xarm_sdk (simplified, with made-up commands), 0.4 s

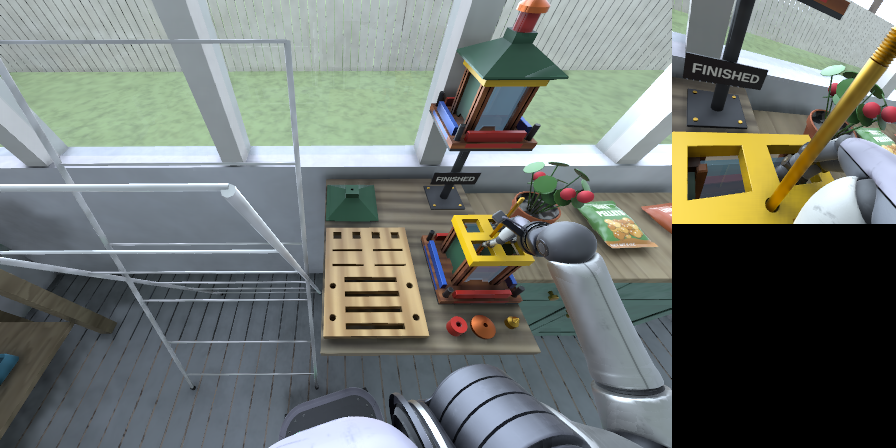R 359 -477 959, 34 19 -92, 50 -87 0, 45, tips 13 11 104, 20 70 105, 6 69 106, -8 37 46. Base. Head -15 51. Camera 123 -23 1440, 61 -17 -78, -27 -96 0
arm.set_servo_cartesian([359.0, -476.6, 958.5, 179.9, -23.0, 30.1])
arm.set_gripper_position(477)
arm.move_thumb(13.3, 11.3, 104.3)
arm.move_index(20.0, 69.7, 105.3)
arm.move_middle(6.0, 68.6, 105.6)
arm.move_ring(-8.4, 36.5, 46.3)
base.move(0.0, 0.0, 0.0)
head.move(-15.4, 51.0)

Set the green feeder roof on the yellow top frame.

arm.set_servo_cartesian([359.0, -476.7, 959.6, 179.9, -23.0, 30.1])
arm.set_gripper_position(596)
arm.move_thumb(12.3, 4.7, 104.4)
arm.move_index(20.0, 73.9, 105.4)
arm.move_middle(5.0, 74.6, 105.6)
arm.move_ring(-8.3, 34.9, 52.6)
base.move(-0.1, -0.1, 0.0)
